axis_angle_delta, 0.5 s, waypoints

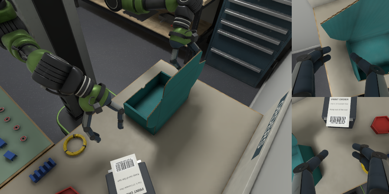R 525 -217 928, 48 -16 -86, -36 -93 -3, 60, tips 0 -40 145, 12 38 147, -12 37 146. L 565 174 956, 51 -8 -86, -34 -93 -12, 48, tips 0 33 145, 12 -32 147, -12 -32 146. Base. Camera 787 -359 1447, -39 48 -78, 76 65 2

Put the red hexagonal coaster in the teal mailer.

right position: 1.4 -13.8 0.0; rotation: 0.14 0.30 -0.94 23.1; gripper: 6.0; thumb: 0.0 0.0 0.0; index: 0.0 0.0 -0.1; middle: 0.0 0.0 0.0
left position: 2.8 4.3 3.8; rotation: 0.60 -0.19 -0.78 18.4; gripper: 4.8; thumb: 0.0 0.0 0.0; index: 0.0 -0.1 0.0; middle: 0.0 0.0 0.0
base: 0.0 0.0 0.0
